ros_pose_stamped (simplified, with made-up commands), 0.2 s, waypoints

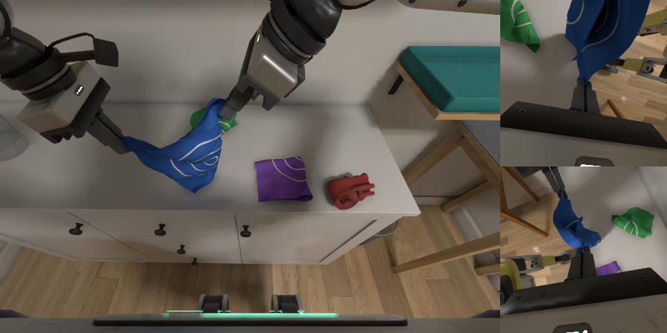R 368 33 1080, 7 58 -81, 99 -13 0, 2. L 356 227 1012, 1 -23 -97, -100 -6 0, 2. Base. Head 0 54. Camera 113 0 1284, 58 0 -81, 0 -100 0
right_pose: {position: {x: 0.3679, y: 0.0327, z: 1.0801}, orientation: {x: -0.715, y: -0.628, z: -0.229, w: 0.204}}
right_gripper: {position: 0.0019}
left_pose: {position: {x: 0.3555, y: 0.2272, z: 1.0115}, orientation: {x: 0.724, y: -0.681, z: 0.083, w: 0.078}}
left_gripper: {position: 0.0019}
base: {forward: 0.0000, left: 0.0000, turn_left: 0.000}
head: {pan: 0.000, tilt: 0.948}

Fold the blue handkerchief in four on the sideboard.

right_pose: {position: {x: 0.3628, y: 0.0316, z: 1.0730}, orientation: {x: -0.721, y: -0.617, z: -0.238, w: 0.207}}
right_gripper: {position: 0.0001}
left_pose: {position: {x: 0.3566, y: 0.2375, z: 1.0336}, orientation: {x: 0.719, y: -0.689, z: 0.064, w: 0.060}}
left_gripper: {position: 0.0002}
